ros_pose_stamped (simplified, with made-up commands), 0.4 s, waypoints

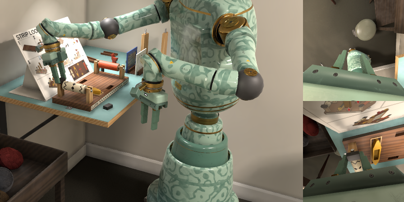R 610 -189 101, -19 19 -96, -70 -71 0, 37. L 431 325 125, 0 0 -100, 26 -97 1, 43. Base. Camera 957 1424 741, -40 -82 -40, -91 40 7
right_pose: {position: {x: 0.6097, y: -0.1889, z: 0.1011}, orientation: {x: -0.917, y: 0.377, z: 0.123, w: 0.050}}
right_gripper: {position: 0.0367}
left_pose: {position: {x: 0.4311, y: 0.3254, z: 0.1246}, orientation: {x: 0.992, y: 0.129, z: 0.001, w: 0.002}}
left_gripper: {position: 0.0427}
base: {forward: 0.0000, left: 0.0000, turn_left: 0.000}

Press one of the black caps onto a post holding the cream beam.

right_pose: {position: {x: 0.6097, y: -0.1889, z: 0.0911}, orientation: {x: -0.917, y: 0.378, z: 0.119, w: 0.050}}
right_gripper: {position: 0.0268}
left_pose: {position: {x: 0.4315, y: 0.3247, z: 0.1243}, orientation: {x: 0.992, y: 0.128, z: -0.004, w: 0.003}}
base: {forward: 0.0000, left: 0.0000, turn_left: 0.001}
